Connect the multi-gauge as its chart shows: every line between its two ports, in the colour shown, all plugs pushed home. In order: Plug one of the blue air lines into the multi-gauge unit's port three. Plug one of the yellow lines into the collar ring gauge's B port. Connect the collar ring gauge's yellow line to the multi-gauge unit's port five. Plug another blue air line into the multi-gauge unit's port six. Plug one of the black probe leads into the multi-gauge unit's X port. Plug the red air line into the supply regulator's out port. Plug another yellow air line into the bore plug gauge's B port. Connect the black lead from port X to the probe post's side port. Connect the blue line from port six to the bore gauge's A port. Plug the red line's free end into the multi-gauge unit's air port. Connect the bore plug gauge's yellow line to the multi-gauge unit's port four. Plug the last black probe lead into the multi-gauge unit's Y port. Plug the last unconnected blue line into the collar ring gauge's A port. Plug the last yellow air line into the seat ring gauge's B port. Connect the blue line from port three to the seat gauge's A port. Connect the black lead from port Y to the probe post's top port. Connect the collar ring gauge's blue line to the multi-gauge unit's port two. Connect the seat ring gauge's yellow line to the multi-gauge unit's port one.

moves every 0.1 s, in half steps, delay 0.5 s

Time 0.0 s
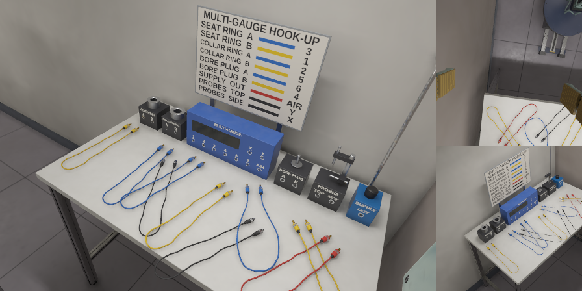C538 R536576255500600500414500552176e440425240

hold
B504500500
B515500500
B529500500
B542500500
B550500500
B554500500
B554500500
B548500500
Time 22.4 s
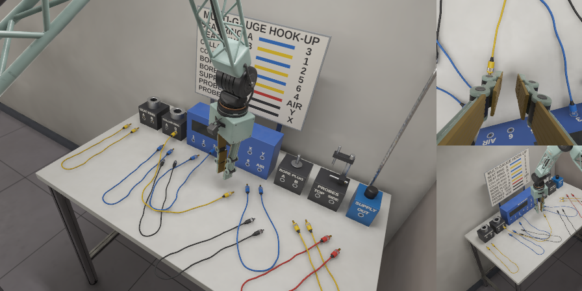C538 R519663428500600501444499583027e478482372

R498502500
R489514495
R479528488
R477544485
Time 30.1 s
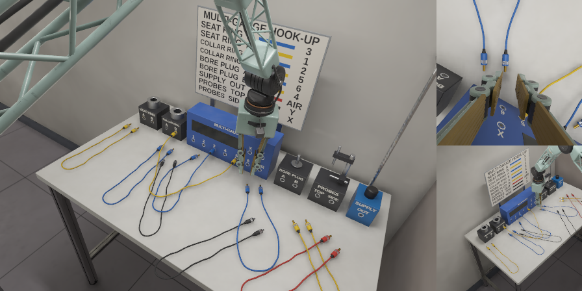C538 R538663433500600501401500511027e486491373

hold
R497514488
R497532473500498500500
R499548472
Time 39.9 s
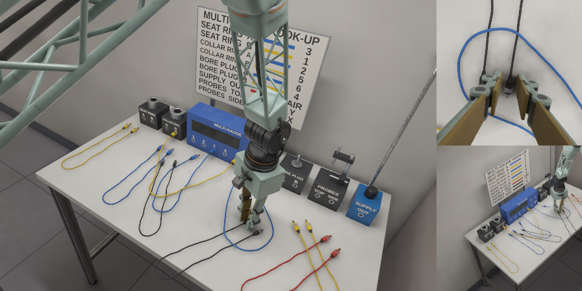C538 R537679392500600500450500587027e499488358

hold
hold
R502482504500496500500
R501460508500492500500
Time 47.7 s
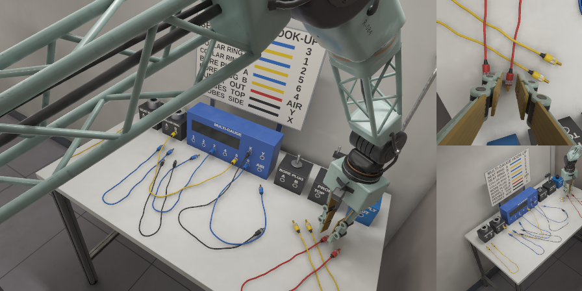C538 R595672378500600500450500587026e523502338

R500500500
R500500500500500500474
hold
hold
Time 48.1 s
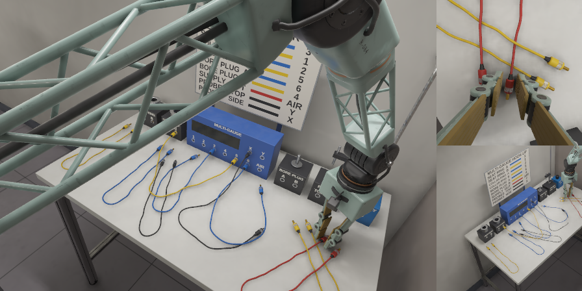C538 R595679378500600500450500587026e525507339

hold
hold
hold
hold
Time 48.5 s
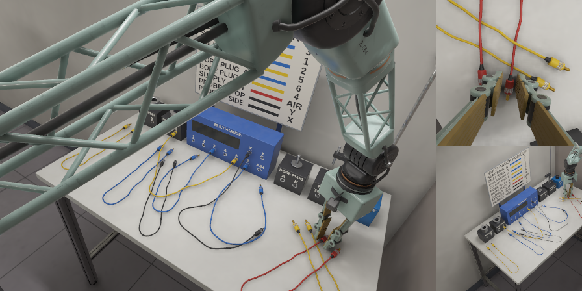C538 R595679378500600500450500587026e525507339

hold
hold
R506484503500494500500
R513464506500486500500
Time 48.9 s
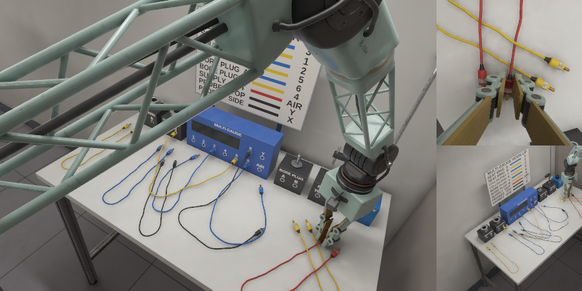C538 R595679378500600500450500587013e525507339

R527446509500476502500
R543442513498468502500
R559456515498466502500
R573474516500466500500
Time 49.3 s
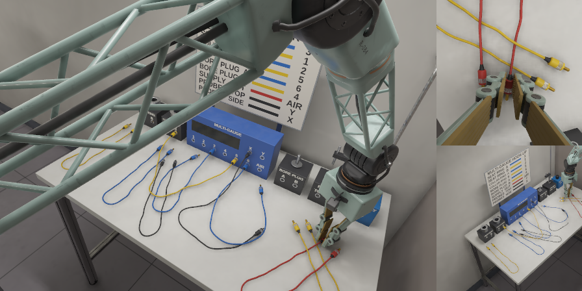C538 R595679378500600500450500587013e525507339

R583494517502468498500
R580504519502470498500
R564518521502476496500
R545528525503486494500
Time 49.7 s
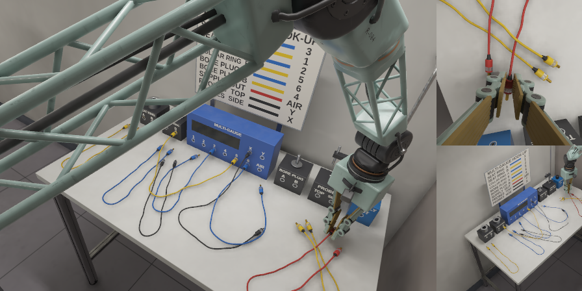C538 R600669380500600500436500577013e525505337

R527530525501492494500
R516528522
R507518513
hold
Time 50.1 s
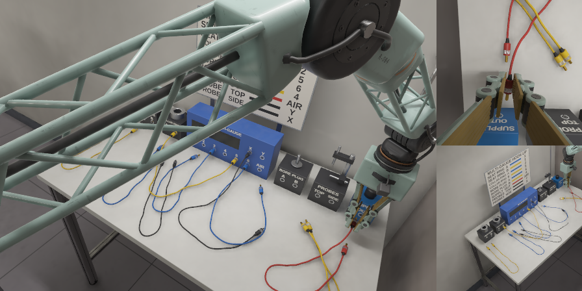C538 R617665384498600499419499559013e531517337

hold
R500500498
hold
R502500500
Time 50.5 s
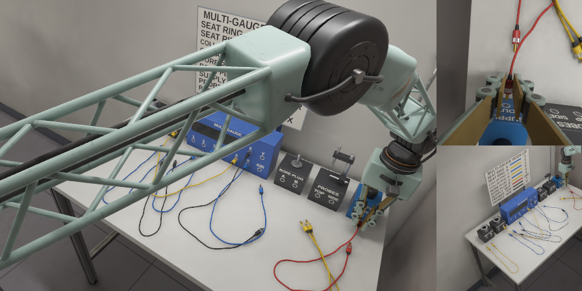C538 R624671389499600499415500552013e534529340

R502500502
R501500506502500498500
R503500510504498498500
R507500513
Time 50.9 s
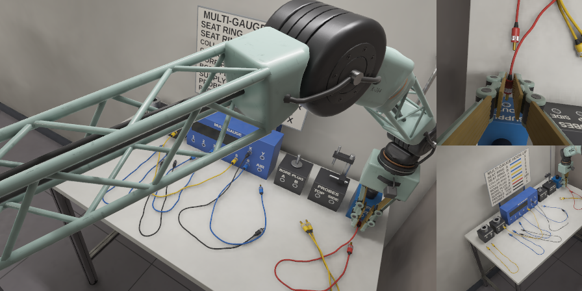C538 R624672389500600500415500552013e534529340

R511500513
R509500513
R510502517
R512498517
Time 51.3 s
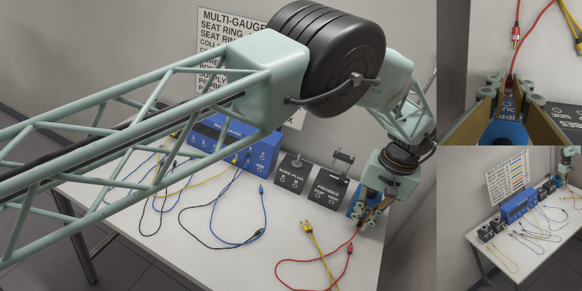C538 R624672390500600500415500552013e534529340

R512498519
R514498522
R514498522
R507498509
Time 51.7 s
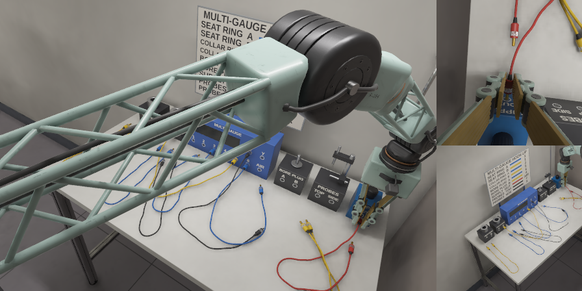C538 R626672392499600500414499552013e534533341

R504500504
R504498502
R504498504
hold
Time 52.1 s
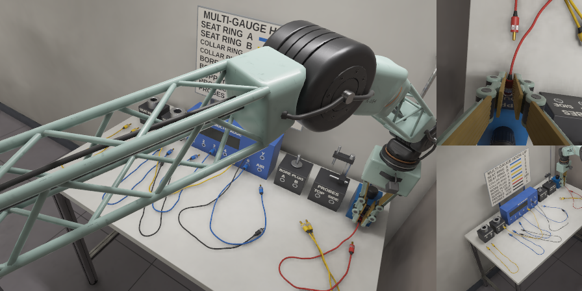C538 R627672394499600500414499552013e535537342

hold
R500500500500500500500
hold
hold
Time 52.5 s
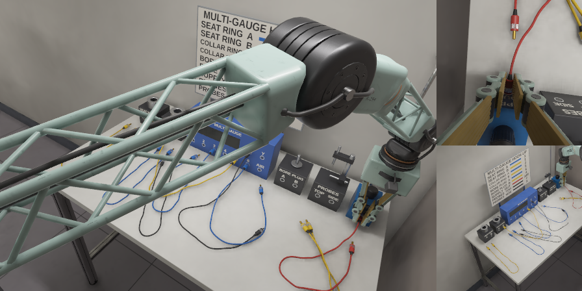C538 R627672394500600501414500552013e534535342

hold
R500500500500500500510
R500500500500500500509
hold
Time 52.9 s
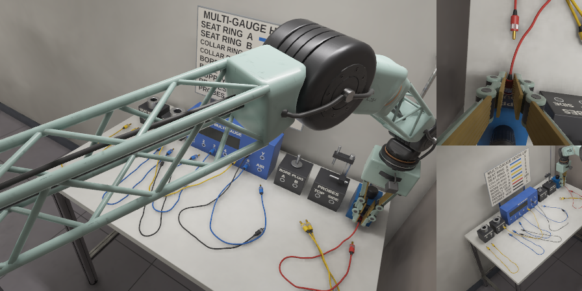C538 R627672394500600500414500552013e534536342

hold
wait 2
R500498500
R498482498502496498500
R494464495502492498500
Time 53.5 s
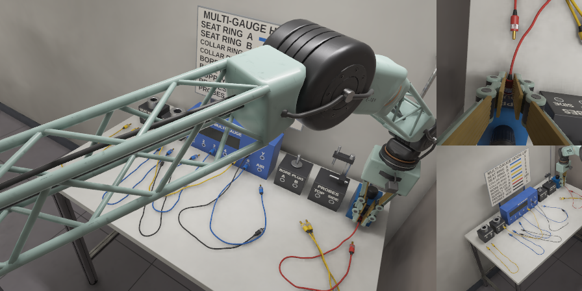C538 R627672394500600500414500552013e534536342

R484454484500484500500
R467464470498476502500
R454478461498470502500
R444490458498466502504
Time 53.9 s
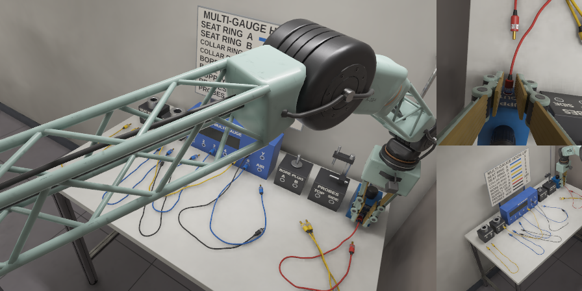C538 R627672394500600500414500552022e534536342

R440498463498464502500
R437500473498464502500
R435498491498464504500
R435498507498464504500
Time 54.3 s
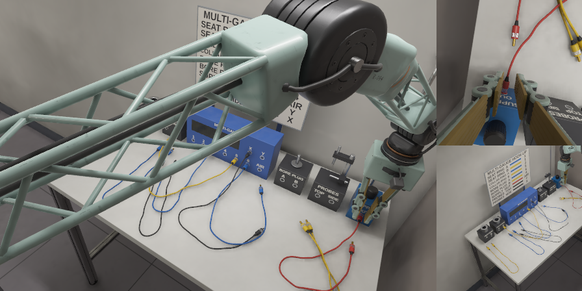C538 R623664391501600501409500541022e532523340

R434500519498464504500
R433500527498464504500
R434500529498464502500
R435500527498466502500
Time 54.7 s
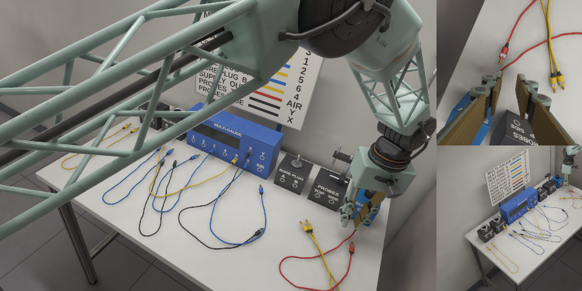C538 R610663383502600501401502515026e526507337

R441498522498470504500
R456500517500476504500
R475500509
R492500503500496502500
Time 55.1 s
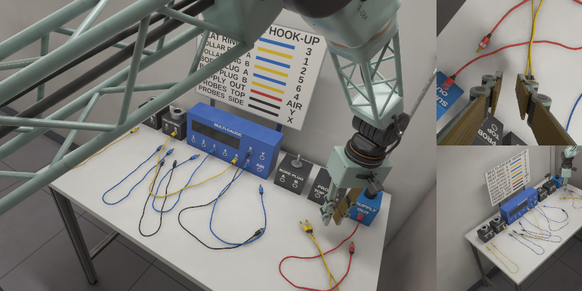C538 R596663386501600501401501487026e520499340

hold
hold
R495512509500504502489
R488528521
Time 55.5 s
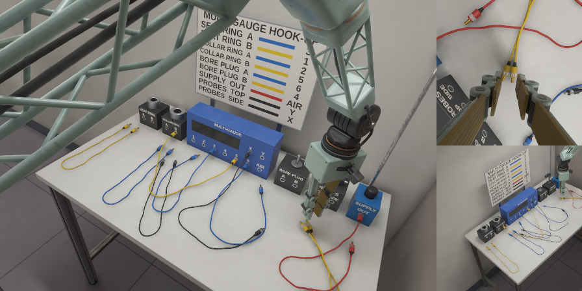C538 R583663391501600500406501465026e514494345

R485544523500504500500
R488550517
R493546509
R497534506
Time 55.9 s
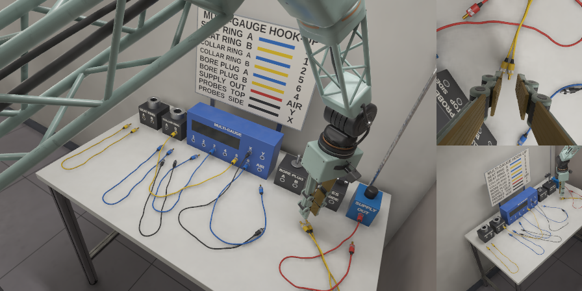C538 R582663392500600500407500463026e514494345

R500520500
R500516500
R500514500
R500512500
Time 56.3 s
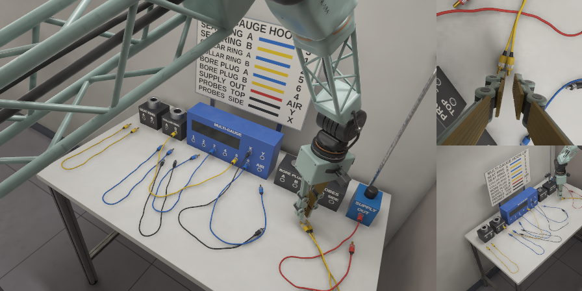C538 R580671396500600499406499466015e515501350

hold
hold
R500500500500500500485
R500500500
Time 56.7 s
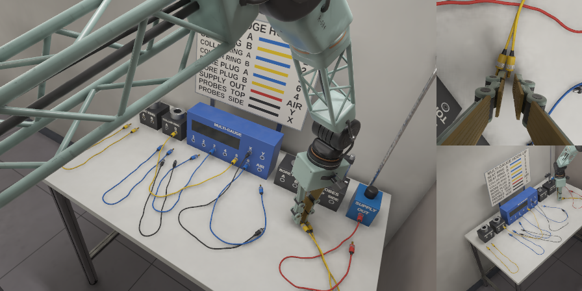C538 R579677396500600499406499466015e516504351

hold
hold
hold
hold
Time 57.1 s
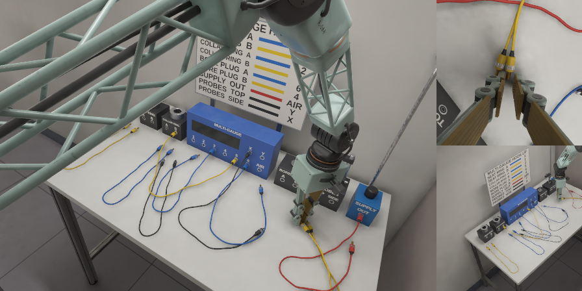C538 R579679396500600500406500466015e516505351

R494500513500506500500
R489500529500512500500
R486500539500514500500
R485500543500514498500
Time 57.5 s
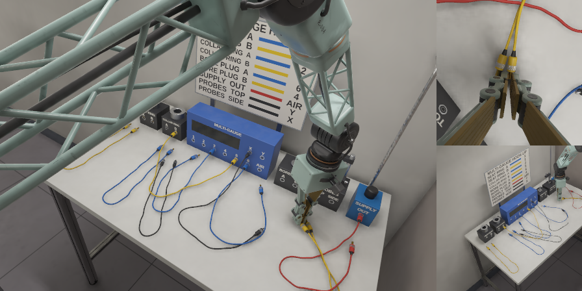C538 R579679396500600500406500466005e516505351

R485502541500514498500
R487502531500512500520
R492500517
hold
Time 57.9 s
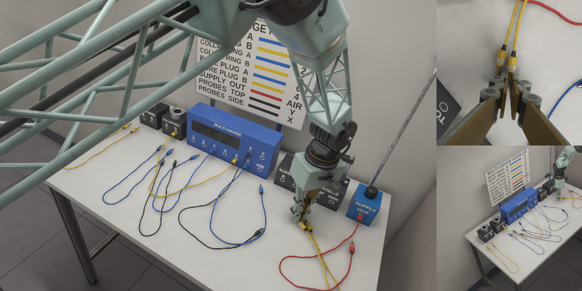C538 R578679399499600500405499470005e515506353

hold
R500500498502500500500
hold
R500500498
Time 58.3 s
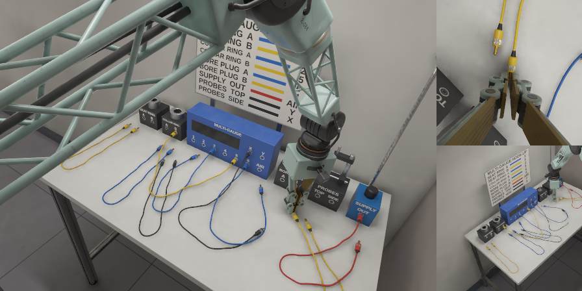C538 R575679408500600499402500480005e512508358

R503502488
R507500475
R508500467
R506500466
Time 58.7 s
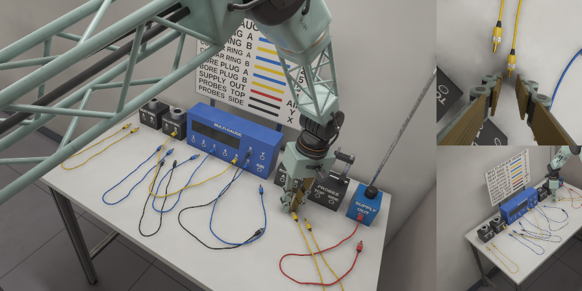C538 R575679408500600500402500481026e512508358

R506500468
R505500472
R504500484
R503500494
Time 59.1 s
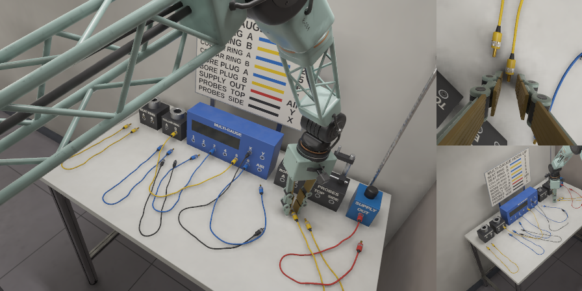C538 R576679406500600500402500481026e513507357

hold
hold
R500500502500500500474
hold
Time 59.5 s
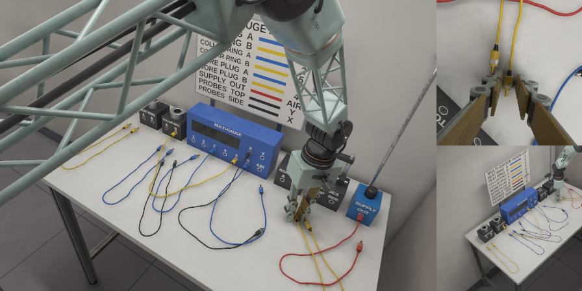C538 R577679399500600500402500481026e515505353

R500500500
hold
hold
hold
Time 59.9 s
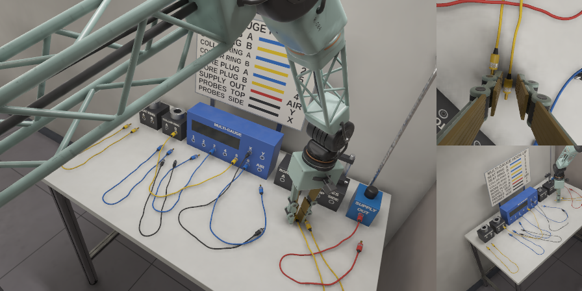C538 R577679398500600500402500481026e515505352

hold
hold
R499484506500512500500
R501470512500526500500
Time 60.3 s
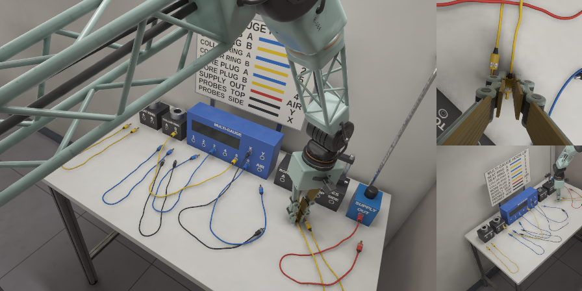C538 R577679398500600500402500481013e515505353

R498460514498534500500
R498464516498536500500
R496468518500536500500
R496470520500536500500
R491476525500536502500
R488480533500536502500
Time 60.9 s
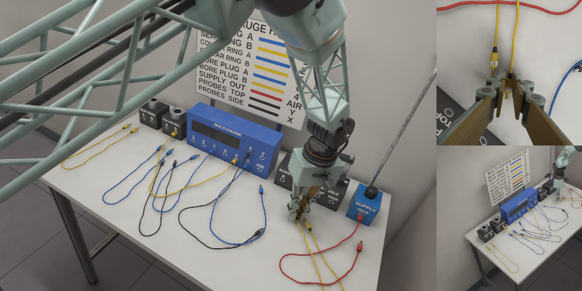C538 R577676399500600501400500490013e514503352

R488490539500536500500
R489502541500534500500
R496516540500524500500
R506524539502514500500
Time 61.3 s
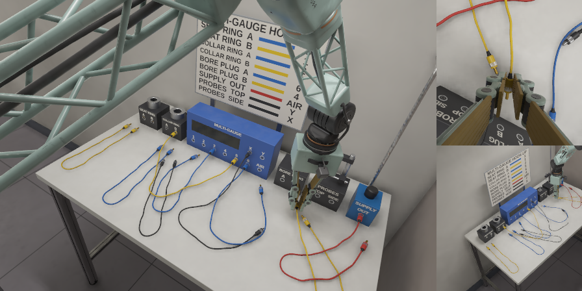C538 R576668403501600500402501518013e511499353

R512528534502510500500
R513528526502506498500
R508516515
hold
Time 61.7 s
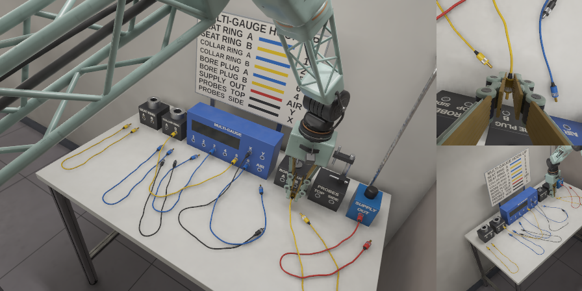C538 R574666411500600499410500545013e508500357

hold
hold
R501500506
R503500510
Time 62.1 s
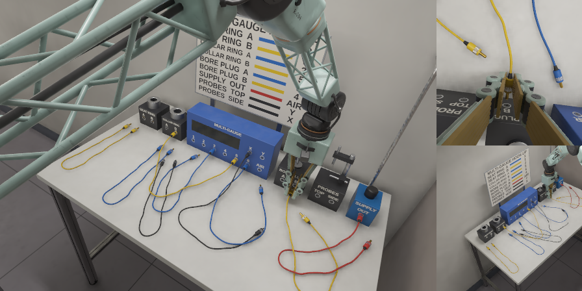C538 R576672418499600499415500552013e510508362

R504500515
R506500515
R508500515
R510500515
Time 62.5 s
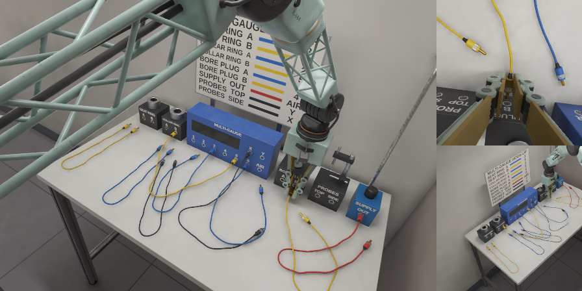C538 R576672419500600500415500552013e509508362

R510500517
R510500517
R514500522
R514500522
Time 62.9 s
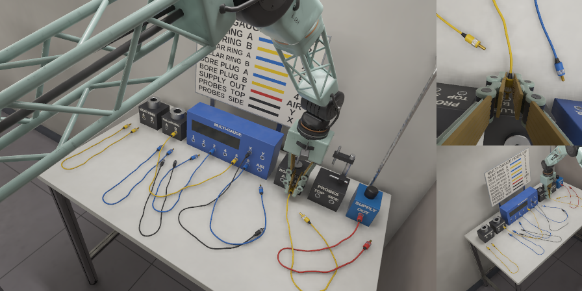C538 R577672421500600499415500552013e510510363

R507500511
R504500504
R502500502
hold
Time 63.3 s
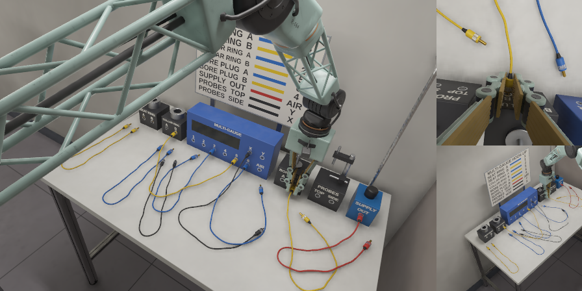C538 R578672423499600498415500552013e510513365

hold
R500500500
hold
R500500500500500500500
